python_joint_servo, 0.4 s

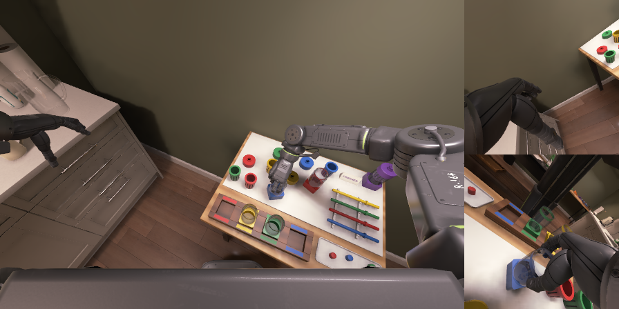R joints 75 37 -113 79 121 -71 -120, 420 -178 941, 0 -1 -100, -85 52 0, 48, tips 13 8 104, 20 69 105, 5 69 105, -8 34 54, -18 33 49. L joints -51 73 65 128 84 -71 9, 387 391 1218, 0 0 -100, -97 26 0, 81, tips 13 10 103, 18 -89 104, 3 -90 105, -11 -90 102, -24 -88 86. Torso joints 901. Base. Head 0 55. Camera 125 1 1560, 57 0 -82, 0 -100 0
right.servo_j([1.306, 0.644, -1.966, 1.375, 2.115, -1.231, -2.086])
right.gripper.move(0.048)
right.move_thumb(0.013, 0.008, 0.104)
right.move_index(0.020, 0.069, 0.105)
right.move_middle(0.005, 0.069, 0.105)
right.move_ring(-0.008, 0.034, 0.054)
right.move_little(-0.018, 0.033, 0.049)
left.servo_j([-0.885, 1.271, 1.143, 2.238, 1.470, -1.234, 0.149])
left.gripper.move(0.081)
left.move_thumb(0.013, 0.010, 0.103)
left.move_index(0.018, -0.089, 0.104)
left.move_middle(0.003, -0.090, 0.105)
left.move_ring(-0.011, -0.090, 0.102)
left.move_little(-0.024, -0.088, 0.086)
torso.move(0.901)
base.move(0.000, 0.000, 0.000)
head.move(0.000, 0.960)

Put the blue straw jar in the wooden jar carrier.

right.servo_j([1.322, 0.657, -1.964, 1.397, 2.116, -1.237, -2.070])
right.gripper.move(0.032)
right.move_thumb(0.016, 0.046, 0.094)
right.move_index(0.018, 0.047, 0.101)
right.move_middle(0.005, 0.049, 0.100)
right.move_ring(-0.008, 0.034, 0.051)
right.move_little(-0.017, 0.033, 0.046)
